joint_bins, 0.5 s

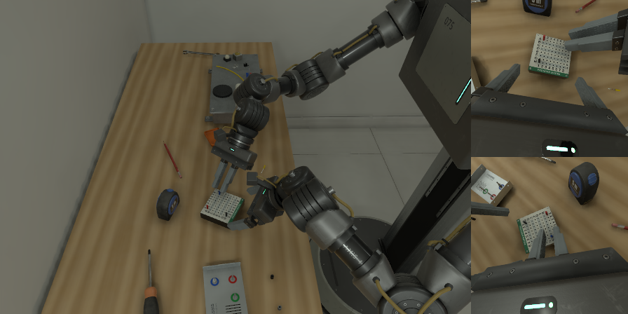R joints 46 3 -39 74 -57 -44 -129, 634 65 880, 41 55 -73, 81 -59 0, 17. L joints 40 30 -48 108 -61 -55 -86, 574 131 870, 60 -29 -75, -43 -90 0, 110. Torso joints 760. Camera 601 617 1577, -1 -69 -73, -100 2 0

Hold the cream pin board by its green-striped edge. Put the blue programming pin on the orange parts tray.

126 129 124 124 136 132 121 39 120 127 121 115 165 132 95 255 128
